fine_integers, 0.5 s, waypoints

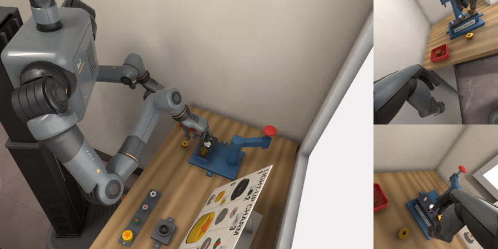R 487 -8 103, 0 0 -100, 100 -7 0, 38, tips 16 20 123, 26 74 124, 6 74 124, -13 40 63. L 313 236 44, -10 -1 -99, -99 -5 10, 40, tips 17 -18 123, 26 -75 124, 6 -75 125, -13 -40 67. Base. Camera 385 -759 932, 6 70 -71, 100 -2 6
48662,-842,10345,22963,21373,16,3759,1611,1998,12277,2598,7370,12425,560,7443,12430,-1317,4003,6273,31341,23596,4408,22187,-21082,-1050,4041,1658,-1824,12338,2613,-7529,12431,560,-7502,12471,-1310,-4018,6670,0,0,0

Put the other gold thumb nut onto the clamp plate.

45197,2966,6837,14339,27884,76,3906,1708,1872,12379,2577,7457,12445,560,7475,12427,-1323,4032,6628,31365,23650,4372,22187,-21079,-1053,4068,1667,-1814,12340,2591,-7499,12432,560,-7497,12475,-1322,-4043,6592,1,-2,-3
